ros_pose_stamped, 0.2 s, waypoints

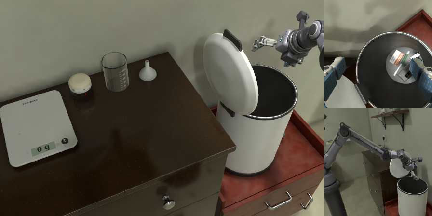R 653 -188 461, 61 1 -79, -52 -75 -41, 106. Camera 13 454 1187, 61 -26 -75, -41 -91 -1
pose: {position: {x: 0.6525, y: -0.1880, z: 0.4612}, orientation: {x: -0.887, y: 0.331, z: -0.299, w: 0.117}}
gripper: {position: 0.1057}

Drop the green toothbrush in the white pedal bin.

pose: {position: {x: 0.6538, y: -0.1880, z: 0.4630}, orientation: {x: -0.887, y: 0.331, z: -0.299, w: 0.117}}
gripper: {position: 0.1060}
